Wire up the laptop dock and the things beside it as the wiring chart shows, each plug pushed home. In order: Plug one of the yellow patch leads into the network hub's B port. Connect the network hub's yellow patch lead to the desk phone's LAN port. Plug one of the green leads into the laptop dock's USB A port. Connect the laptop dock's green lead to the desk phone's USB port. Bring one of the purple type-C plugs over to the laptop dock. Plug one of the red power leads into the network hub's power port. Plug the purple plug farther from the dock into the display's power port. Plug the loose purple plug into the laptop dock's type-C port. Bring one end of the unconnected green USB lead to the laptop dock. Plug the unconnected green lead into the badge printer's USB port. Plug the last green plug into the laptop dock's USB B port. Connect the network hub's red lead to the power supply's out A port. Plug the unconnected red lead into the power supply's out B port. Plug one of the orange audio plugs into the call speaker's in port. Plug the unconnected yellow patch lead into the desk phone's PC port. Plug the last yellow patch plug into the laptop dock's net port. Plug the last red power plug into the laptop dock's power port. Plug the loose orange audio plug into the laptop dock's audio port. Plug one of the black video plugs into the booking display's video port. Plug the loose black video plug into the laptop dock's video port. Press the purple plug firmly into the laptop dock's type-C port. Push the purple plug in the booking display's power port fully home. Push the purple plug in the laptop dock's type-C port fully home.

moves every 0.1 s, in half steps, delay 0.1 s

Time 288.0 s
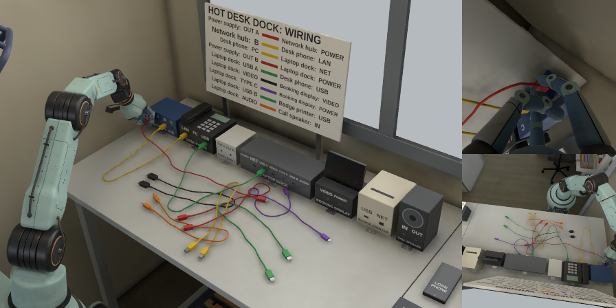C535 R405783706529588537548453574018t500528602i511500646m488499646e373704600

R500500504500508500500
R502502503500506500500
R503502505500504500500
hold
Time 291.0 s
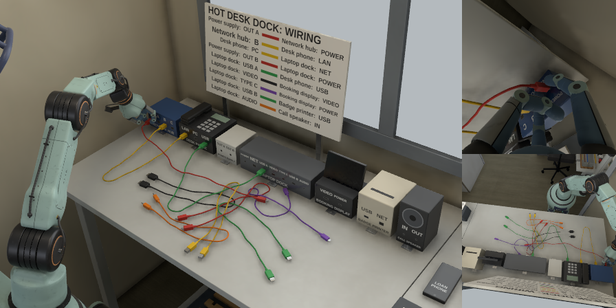C535 R404783706530588536551453572029t500529602i517509647m483509647e373704600

R491498489488506512500
R490498487487508514500
R490498487487508514500
R492498491487508514500
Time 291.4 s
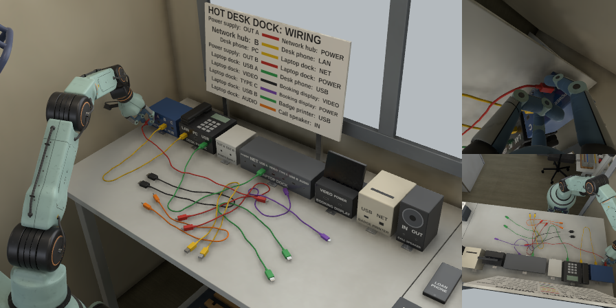C535 R402783703524593528558463573028t500529602i517509647m483510647e373706602

R496498493489506513500
R498500497492504507500
hold
hold
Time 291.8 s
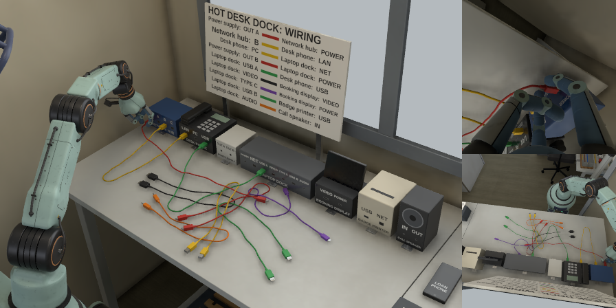C535 R401783702518596521563472573028t500528602i517509647m483510647e374709604

R500500500
Ri492496500m508495500
Ri490495499
hold
hold
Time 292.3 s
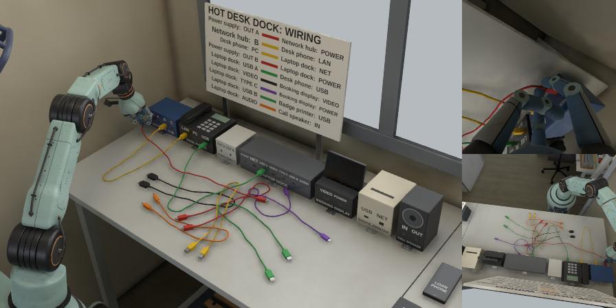C535 R401783702518596521563472573019t500528602i510506647m489506647e374709605

Ri498499500
hold
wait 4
R501500502
R502500503
